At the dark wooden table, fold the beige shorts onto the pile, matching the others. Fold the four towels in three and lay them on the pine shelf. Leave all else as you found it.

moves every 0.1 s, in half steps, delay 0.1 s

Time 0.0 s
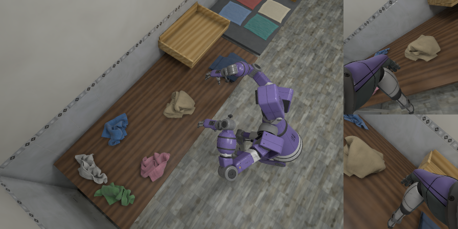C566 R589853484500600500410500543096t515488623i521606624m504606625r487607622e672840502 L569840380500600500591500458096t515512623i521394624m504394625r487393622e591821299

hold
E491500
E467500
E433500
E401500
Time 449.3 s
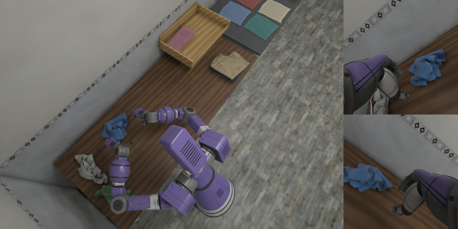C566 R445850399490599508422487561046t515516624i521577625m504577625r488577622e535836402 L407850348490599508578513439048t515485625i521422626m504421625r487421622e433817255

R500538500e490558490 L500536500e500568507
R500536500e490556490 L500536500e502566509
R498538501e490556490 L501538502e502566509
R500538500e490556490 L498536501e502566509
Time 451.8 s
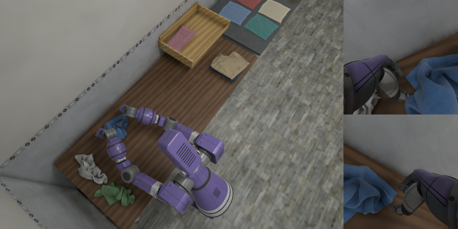C566 R415872417501600499433501574046t515516624i521577625m504577625r488577622e503842384 L381872374501600500592499460048t515485625i521422626m504421625r487421622e439841299

hold
hold
hold
L500500500
R498502501
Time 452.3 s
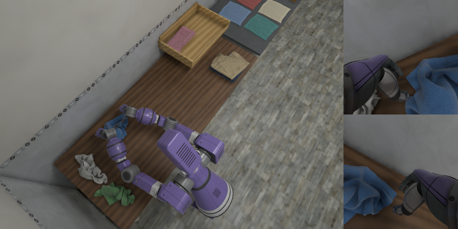C566 R415872417500600500433500574046t515516624i521577625m504577625r488577622e503842384 L381872374500600500592500461048t515485625i521422626m504421625r487421622e439841299

hold
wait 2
R500498500 L500498500
R500496500e500504503 Le498500501
Re498510504 L500498500e497506502
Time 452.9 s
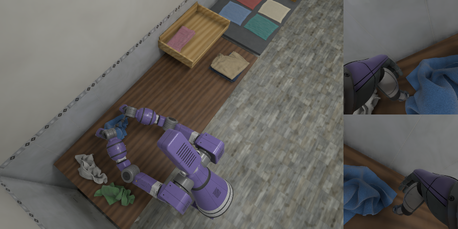C566 R414872417500600500433500574046t515516624i521577625m504577625r488577622e503842384 L381872374500600500592500461048t515485625i521422626m504421625r487421622e439841299

Re498518507 Le494514502
Re496520508 Le491518502
Re494522509 Le492520503
R500498500e495520506 L500498500e492516503
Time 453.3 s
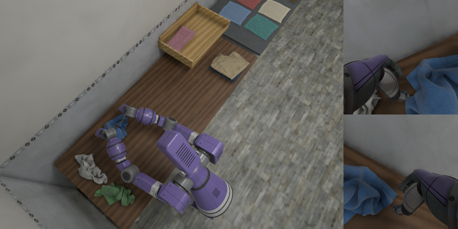C566 R414872417500600500433500574046t515516624i521577625m504577625r488577622e502845386 L381872374500600500592500461048t515485625i521422626m504421625r487421622e438844300

R500500500e495518506 Le494514502
R499500498e496512505 L500500500e495510504
R500504500e497508502 Le496510505
R500500500
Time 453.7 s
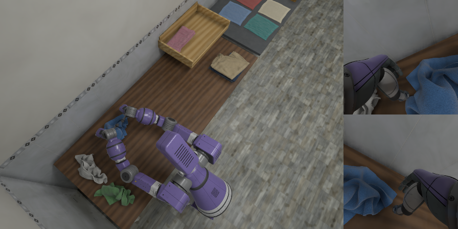C566 R414872417500600500433500574046t515516624i521577625m504577625r488577622e501849387 L381872374500600500592500461048t515485625i521422626m504421625r487421622e436847300

hold
hold
hold
R492516506499506498500t500503500i500498500m500498500r500497500 L490516507499496498500
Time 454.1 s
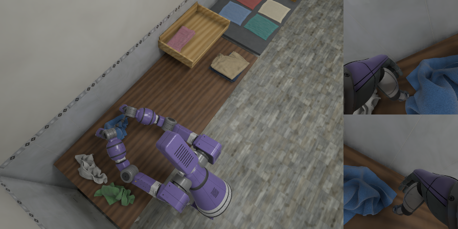C566 R414872417500600500433500574046t515516624i521577625m504577625r488577622e501849387 L381872374500600500592500461048t515485625i521422626m504421625r487421622e436848300

R482528513499512498500m500499500 L480528517498490497500
R479532516499512498500t501511499i500494500m500498500r500497500 L478532521498488497500
R479532516497512500500t500501500i500499500m500500501 L479532518500490497500
R482528513497512500500t501507499i500496499m500497500 L479528516500490497500
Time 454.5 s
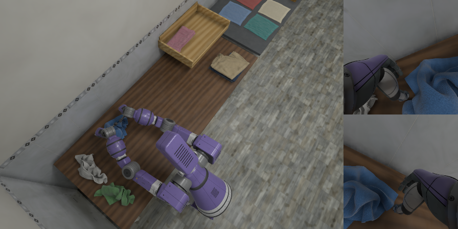C566 R411877419501600499438502578040t515521624i521575625m504576625r488575622e497846383 L378876377502600499594498466048t515485625i521422626m504421625r487421622e440845307

R488520511500508500500t500497501i500501500 L484526515499492498500
R496510508502504499500e484460469 L492516509498494501500e545448553
L497508502e529468531
R500500500t500498500
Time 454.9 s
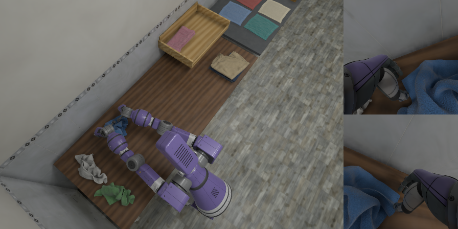C566 R409881422502600497443503582037t515522625i521573625m504573625r488574622e492835374 L374882379504600499596496472048t515485625i521422626m504421625r487421622e449834319

hold
hold
hold
Re503514508 L500500500e508490507
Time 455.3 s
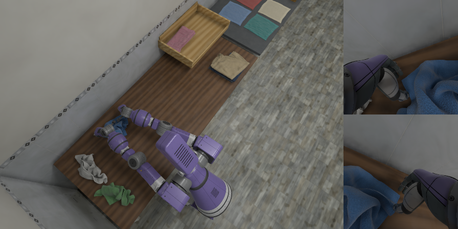C566 R409881422502600498443503582038t515520625i521574625m504573625r488574622e492835374 L374882379503600498596497472048t515485625i521422626m504421625r487421622e449834319

R500500500e505522514 Le512486513
R500500500e504522512
Re503520510 L500498500
Re503520510
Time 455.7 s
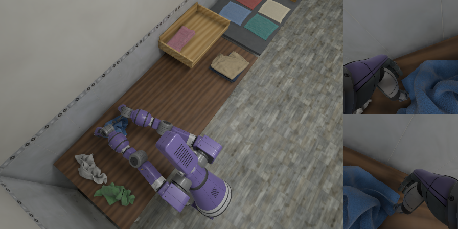C566 R409881421502600498443503582038t515520625i521574625m504573625r488574622e493838376 L374882379503600499596497472048t515485625i521422626m504421625r487421622e451832321

hold
Re500514507 L498500501e496508498
Le494510502
Re499512506
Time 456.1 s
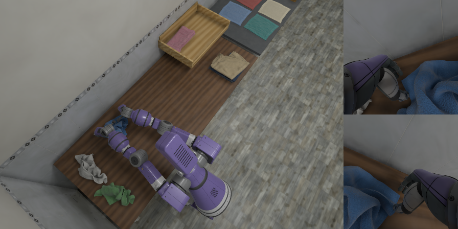C566 R409881421502600498443503582038t515520625i521574625m504573625r488574622e493842378 L374882379503600499596496472048t515485625i521422626m504421625r487421622e452832322

Re501508504 L500498500500500500500e497502500
hold
hold
hold
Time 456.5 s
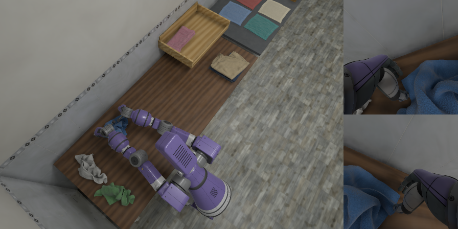C566 R409881421502600498443503582038t515520624i521574625m504573625r488574622e493843379 L374882379503600498596496472048t515485625i521422626m504421625r487421622e451833322

R500502500
hold
R498508501 L501508502
R500518500500502500500 L501516502
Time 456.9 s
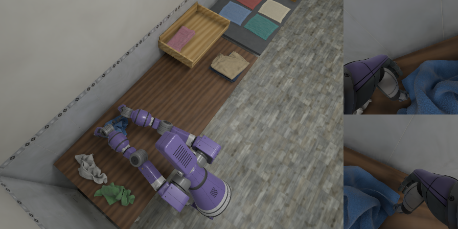C566 R409882422502600498443503582038t515520624i521574625m504573625r488574622e493843378 L374882379503600498596496472048t515485625i521422626m504421625r487421622e452832323

R499522498 L500520503
R498522501 L500520503
R498522501 L501520502
R497522500 L501520502502500499500
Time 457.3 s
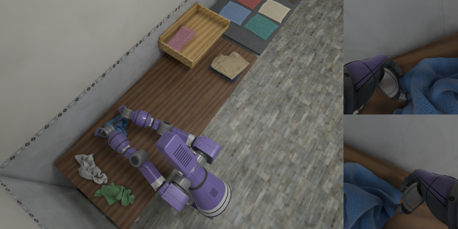C566 R409886422502600498444503583038t515520624i521574625m504573625r488574622e493844378 L374886380503600498596496472048t515485625i521422626m504421625r487421622e451835323

R497522500498502501500 L501520502
R497520500 L501520502
R500514500 L501514502
R501508502
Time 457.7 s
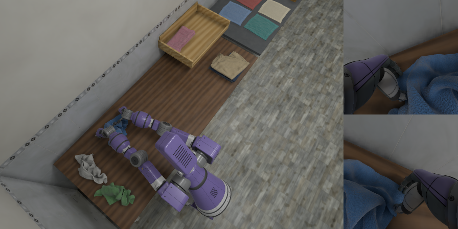C566 R408890422501600497444503583038t515520624i521574625m504573625r488574622e492846377 L374890380504600499596496472048t515485625i521422625m504422625r487421622e452837323

Ri500499500
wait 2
Rt500502500i500498500m500499501r500498500 Lt500496500i500502500m500501500r500502500
Rt500505500i500495500m500496500r500494500 Lt500493500i500505500m500505500r500505500
Rm500495500 Lr500505500
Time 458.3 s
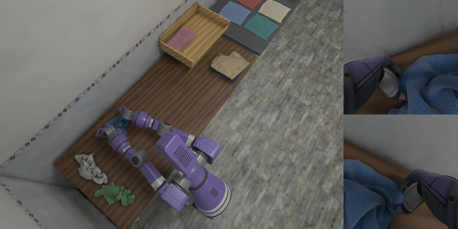C566 R408890422501600497444503583037t515521624i521573625m504572625r488573622e492846377 L374890380503600499596497472045t515483625i521422625m504422625r487422622e452837323

Rt500505500i500495500m500495500r500494500 Lt500495500i500505500m500505500r500505500
Rt500505500i500495500m500495500r500494500 Lt500495500i500505500m500505500r500506500
Rt500505500i500495500m500496500r500494500 Li500505500m500505500
Rt500505500i500495500m500495500r500494500 Lt500495500i500505500m500505500r500506500
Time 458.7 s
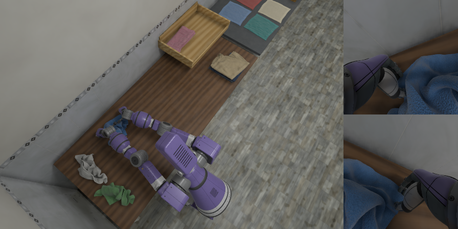C566 R408890422501600497444503583024t515527625i521567625m504565625r488564622e492846377 L374890380503600499596497472031t515476625i521429625m504430625r487430622e452837323

Rt500505500i500495500m500496500r500494500 Lt500495500i500505500m500504500r500506500
Rt500505500i500495500m500496500r500494500 Lt500495500i500505500m500504501r500506500
Rt500505500i500494500m500495500r500494500 Lt500495500i500506500m500504501r500506500
Rt500505500i500494500r500494500 Lt500495500i500506500m500505500r500506500
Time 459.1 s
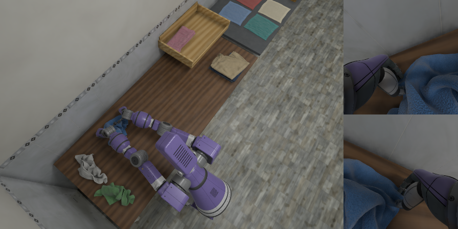C566 R408890422501600497444503583013t515533625i521561626m504560625r488557622e492846377 L374890380503600499596497472021t515471625i521434626m504435626r487437622e452837323

Rt500505500i500494500m500496500r500494499 Lt500494500i500506500m500506500r500506500
Rt500506500i500494500m500495501r500494499 Lt500494500i500506500m500506500r500506500
Rt500506499i500494499m500495500r500494500 Lt500494500i500506500m500505500r500506500
Rt500507499i500493499m500495500 Lt500493499i500507499m500506499r500506500
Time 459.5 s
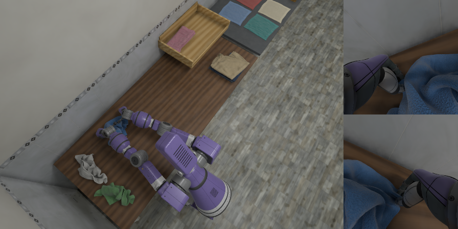C566 R408890422501600497444503583004t515536625i521556626m504555626r487549622e492846377 L374890380503600499596497472010t515466625i521440626m504441626r487445622e452837323

Rt500506499i500495499m500494499 Lt500492499i500507499m500506499r500506500
Rt500504499i500498499m500494499 Lt500492499i500507499m500506499r500506500
Rm500493499 Lt500496499m500506500r500505499
Rt500510497i499494498m500497498 Li500502499m500506499
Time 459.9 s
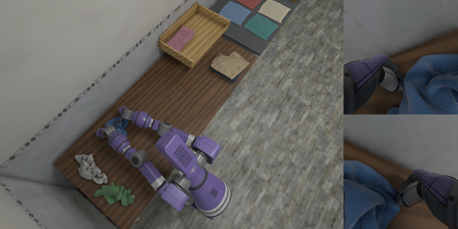C566 R408890422501600497444503583003t515535626i522555626m504552627r488547622e492846377 L374890380504600499596496472004t515465626i521444626m504446626r487452622e452837323

Rt502522493i499487496m501495497 Lm500506499
Rt503532486i498482493m501492495 Lt500494498i500502499
Rt504536483i498479491m501490494 Lt501483495i499508498m501503498
Lt503472489i499515494m501506496
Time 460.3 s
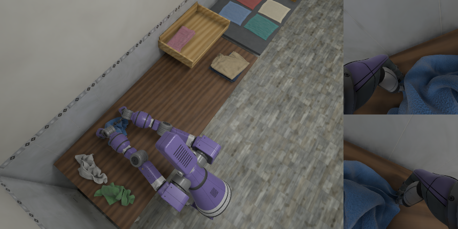C566 R408890422501600497444503583000t514538625i520554626m504552626r488547622e492846377 L374890380504600499596496472004t515466626i521445626m504449626r487453621e452837323

Lt504462483i499520492m501509495
Li499518492
hold
hold
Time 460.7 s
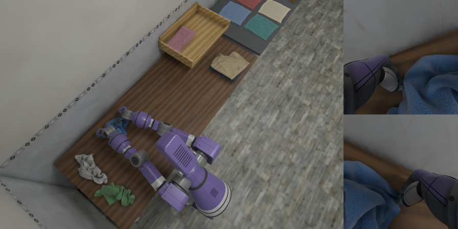C566 R408890422501600497444503583000t514538625i520554626m504552626r488547622e492846377 L375890380504600499596496472001t514464625i517447625m505448626r487453621e452837323

Lm501510495
hold
hold
hold
Li502518492
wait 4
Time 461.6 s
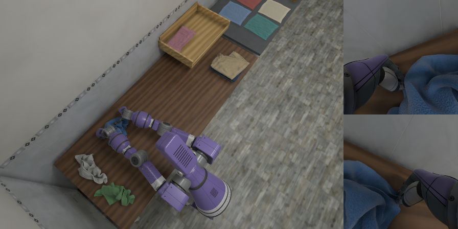C566 R408890422501600497444503583000t514538625i520554626m504552626r488547622e492846377 L374890380504600499596496472001t516464626i523448626m505448626r487453621e452837323

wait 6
R504494502502496499500
R507484500503492500500
R507486500501494502500e520526530
R503494500501496502500
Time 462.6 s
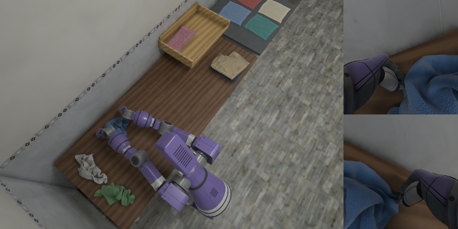C566 R409888422501600499441501581000t514538625i520554626m504552626r488547622e495851382 L374890380504600499596496472001t516464626i523448625m505448626r487453621e452837323

hold
hold
R503490500501488502500 L500492500
R507480500502474503500 L500480500
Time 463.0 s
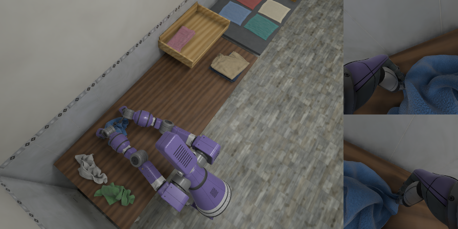C566 R409887422500600499440501580000t514538625i520554626m504552626r488547622e496851382 L374890380504600499596496472001t516464626i523448626m505448626r487453621e452837323

R512478499504468505500 L500470500
R512478499505468506500 L500468500
R512480499504470505500 L500470500500498500500
R509480498504472505500 L500472500
